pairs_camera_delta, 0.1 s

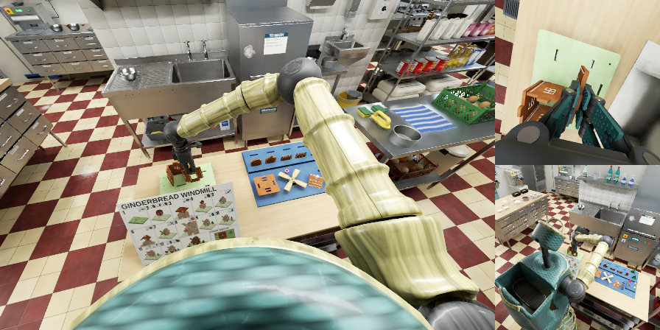R -280 20 867, 0 64 76, 31 73 -61, 6. Base. Head -5 50. Camera 1675, 0 -64 -77

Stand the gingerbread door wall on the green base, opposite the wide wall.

position x=-43 y=+16 z=-8 rotation rx=+0.1 ry=-0.3 rz=+0.1 grip=-6 | base forward=+0 left=+0 turn_left=+0.0
